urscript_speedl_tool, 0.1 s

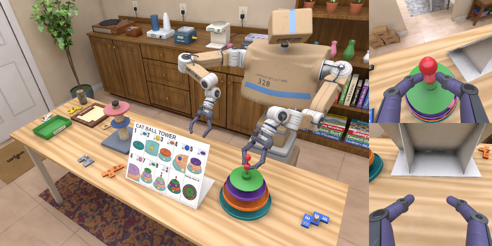R 2 863 1114, -40 67 -62, -84 0 54, 60, tips 0 -38 145, 0 38 146. L 198 781 780, -56 69 -45, -62 1 78, 18, tips 0 16 145, 0 -19 145. Base. Camera 1754, -5 58 81, 100 8 0

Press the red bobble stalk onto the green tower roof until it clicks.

speedl(in_tool([0.000, 0.000, 0.000, 0.00, 0.00, 0.00]), a=5) # right
rq_move(133) # right
set_thumb([0.000, 0.000, 0.000]) # right
set_index([0.000, 0.000, 0.000]) # right
speedl(in_tool([-0.015, -0.004, 0.006, -0.04, -0.07, -0.04]), a=5) # left
rq_move(248) # left
set_thumb([0.000, 0.000, 0.000]) # left
set_index([0.000, 0.000, 0.000]) # left
set_base([0.000, 0.000, 0.00])
